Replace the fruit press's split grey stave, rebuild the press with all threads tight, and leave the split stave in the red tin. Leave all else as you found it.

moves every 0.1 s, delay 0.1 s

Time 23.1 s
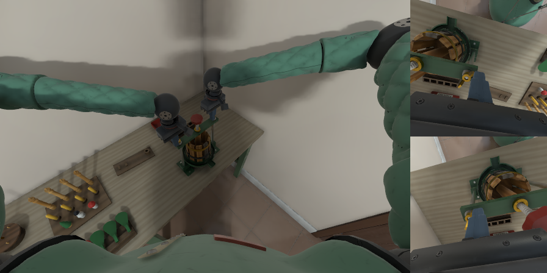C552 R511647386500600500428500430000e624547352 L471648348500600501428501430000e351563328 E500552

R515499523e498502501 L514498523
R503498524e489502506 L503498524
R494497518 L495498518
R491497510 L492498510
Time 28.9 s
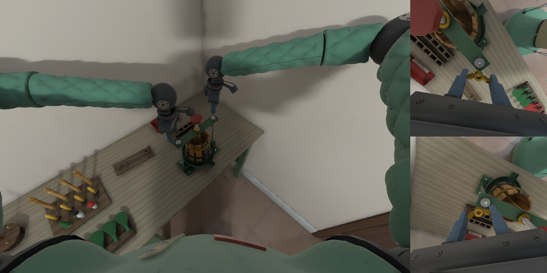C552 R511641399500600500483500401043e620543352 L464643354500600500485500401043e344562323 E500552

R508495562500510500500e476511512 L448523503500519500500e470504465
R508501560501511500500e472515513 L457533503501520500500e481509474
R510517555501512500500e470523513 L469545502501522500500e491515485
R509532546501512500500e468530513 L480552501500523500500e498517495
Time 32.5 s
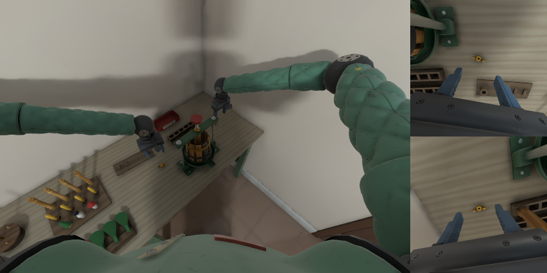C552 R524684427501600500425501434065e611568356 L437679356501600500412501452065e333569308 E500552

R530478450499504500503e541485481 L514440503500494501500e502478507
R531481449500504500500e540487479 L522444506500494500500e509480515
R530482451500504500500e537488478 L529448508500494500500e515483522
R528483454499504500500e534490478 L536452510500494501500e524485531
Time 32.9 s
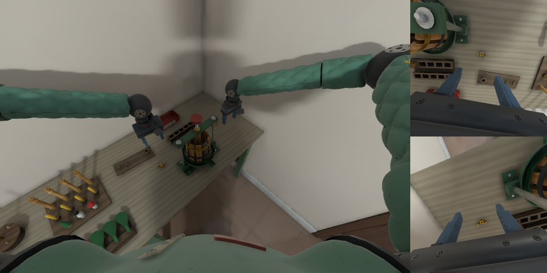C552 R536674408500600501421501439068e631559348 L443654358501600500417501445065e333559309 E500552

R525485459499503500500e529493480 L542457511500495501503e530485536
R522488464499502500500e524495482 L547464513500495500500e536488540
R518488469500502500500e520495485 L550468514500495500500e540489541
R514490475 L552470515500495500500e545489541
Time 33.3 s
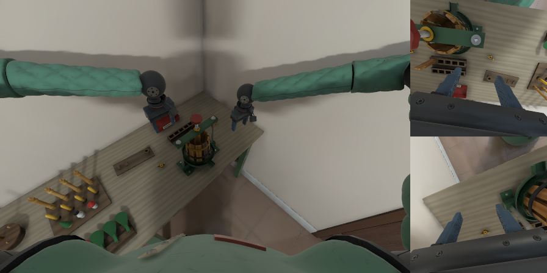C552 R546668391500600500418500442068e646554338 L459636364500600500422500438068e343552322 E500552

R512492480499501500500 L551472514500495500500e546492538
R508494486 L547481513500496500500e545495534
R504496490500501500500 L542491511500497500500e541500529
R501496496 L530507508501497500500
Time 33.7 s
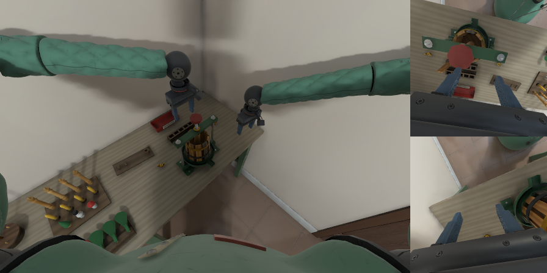C552 R551665382500600500418500443068e652551332 L480625370500600500426499432068e360547338 E500552

L517527504
L507533502501499499500
L500533500
L498526498e506515503
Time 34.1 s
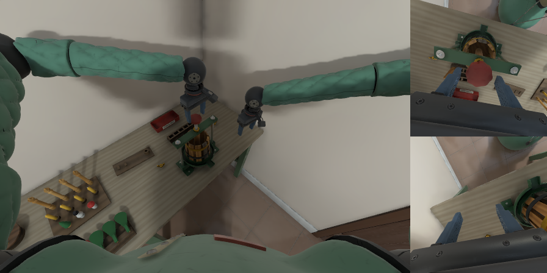C552 R551664381500600500417500444068e652551331 L489633373500600500428500430068e369552344 E500552

L499518498500500500472
L500508499
L500502499
hold
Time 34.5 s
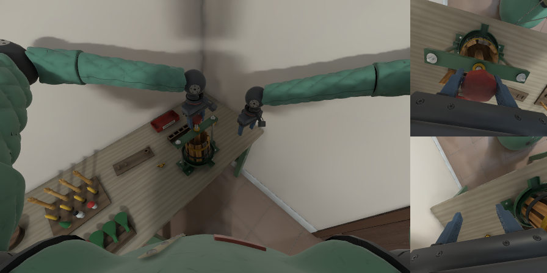C552 R552664381500600500417500444068e653551331 L490642373500600500428500430054e371556344 E500552

L499498499
L499494499
L499487499
L500475499
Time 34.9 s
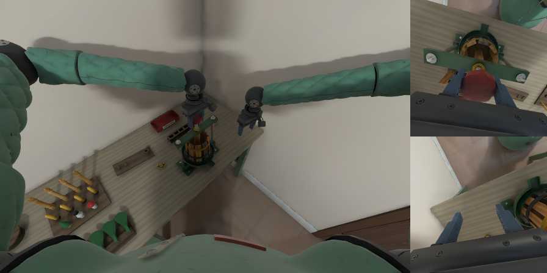C552 R551664381500600500417500444068e653551331 L490642373500600500428500430053e370556344 E500552

L500465499
L500463498
Re495504506 L499464498e500485500
Re495504506 L499476499e501491501
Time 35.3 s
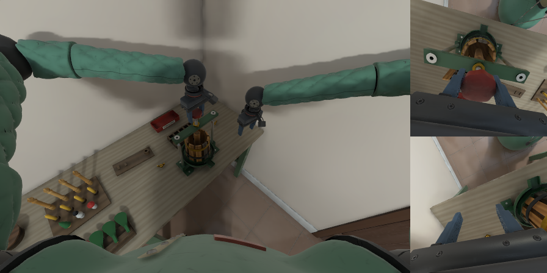C552 R551664380500600500417500444068e653551330 L490632373500600500429500430053e369551343 E500552

Re495503506 Le503498502
L499497499
hold
hold
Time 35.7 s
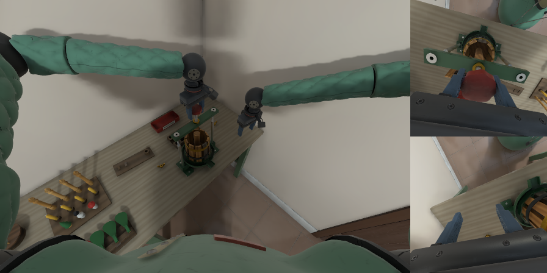C552 R551665381500600500417500444068e653552331 L490628373500600500428500430053e369550343 E500552

hold
L498495498
R498498498 L497495498
hold
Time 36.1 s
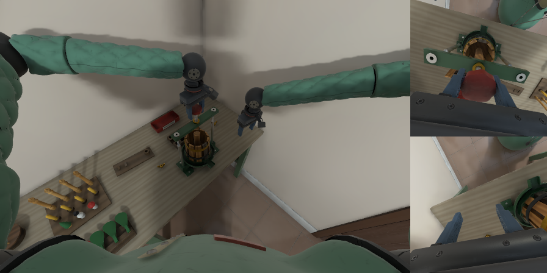C552 R551665381500600500417500444068e653552330 L490628373500600500428500430053e369550343 E500552

hold
hold
L486495497
L472493494
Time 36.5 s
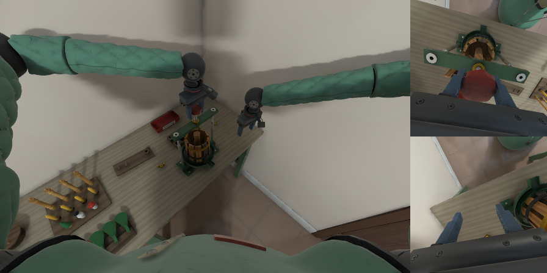C552 R551665381500600500417500444068e653552331 L489628373500600500428500430053e369550343 E500552

Re495502504 L457492492e467499477
Re495502506 L450492491e462498472
L446492492e461498468
L445491492e459497464
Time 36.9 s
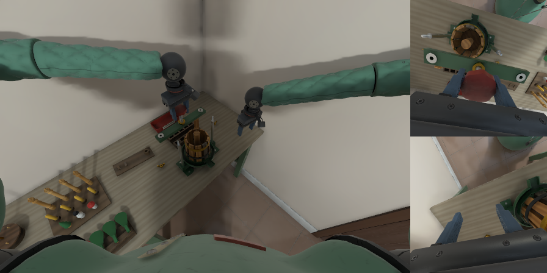C552 R551665380500600500417500444068e653551331 L471626370500600500428500430053e355549333 E500552

L447493492e463499464
L446494492e463500461
L447499492e466505461
L448505492e469507461
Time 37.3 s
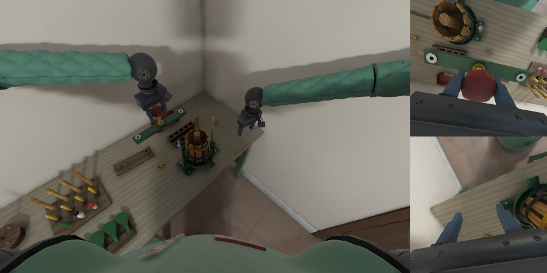C552 R551665381500600500417500444068e653551331 L448626367500600500428500430053e337548315 E500552

Re496505505 L451513492e474509465
L457523492e481512471
L466532494e489513481
L476541496e494516490
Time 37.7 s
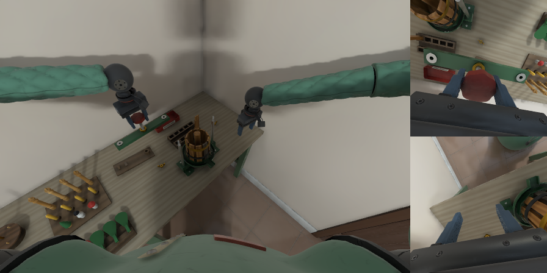C552 R552664381500600500417500444068e654551331 L428634364500600501428501430053e325551298 E500552

L487545498
L493548498
L499548498e509518514
L501548498e511519516
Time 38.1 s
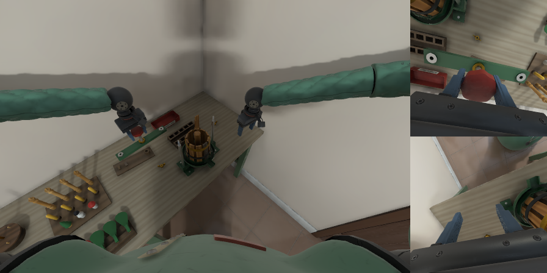C552 R552665381500600500417500444068e654552331 L422656363500600501428501430053e323559294 E500552

L502548498e513520518
L502548498e514522518
L502548499e515524518
L502547499e516524518
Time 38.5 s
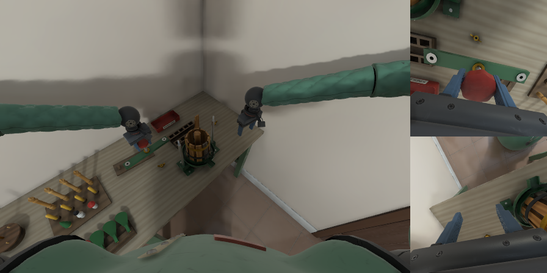C552 R552664381500600500417500444068e654552331 L422679363500600501428501430053e327567299 E500552

L502541499e515522516
L503533499e514518515
L502523498500500500500e512514512
L502517498500500500517e510511510
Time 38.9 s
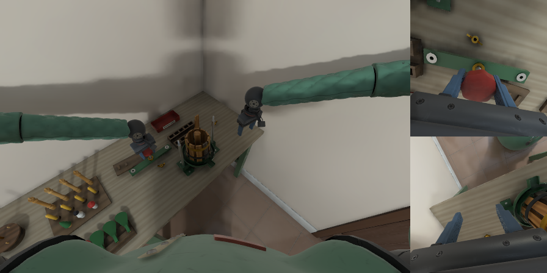C552 R552664381500600500417500444068e654552331 L422698363500600500428500430053e331575303 E500552

L502507499
hold
hold
L500499499
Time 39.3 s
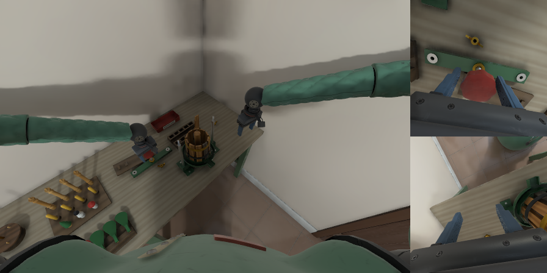C552 R551665381500600500417500444068e653552331 L423701363500600500428501430070e332578305 E500552

hold
hold
hold
hold
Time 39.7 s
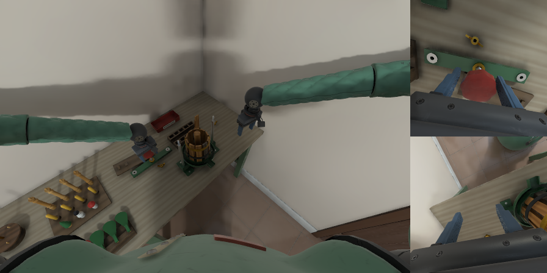C552 R551665381500600500417500444068e653552331 L422701363500600500428500430070e332578305 E500552

hold
L501498499
L502498500
hold
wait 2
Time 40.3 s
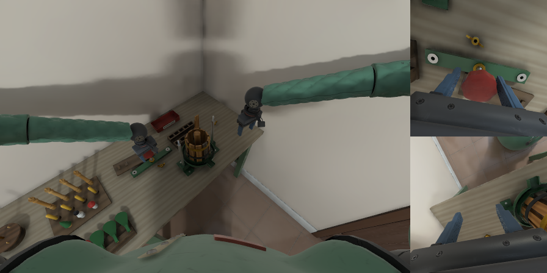C552 R551665381500600500417500444068e653552331 L423701364500600500428500430070e333578305 E500552

R487498493501500501500 L501483499
R473497487503500502500 L501467499500502500500
R458495480506500504500e481505516 L501454500501511501500e495480499
R449495477509500505500e478507519 L503451501502522502500e497477502
